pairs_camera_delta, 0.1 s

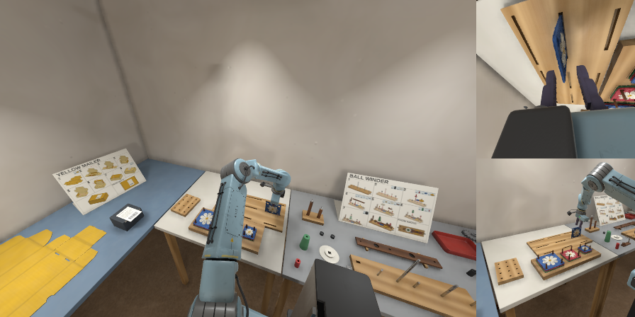R 220 252 959, -3 77 64, -34 59 -73, 30. Base. Camera 818, 0 -87 -50

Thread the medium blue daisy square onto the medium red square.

position x=+0 y=+6 z=+5 rotation rx=+0.0 ry=+0.0 rz=+0.0 | base forward=+0 left=+0 turn_left=+0.0
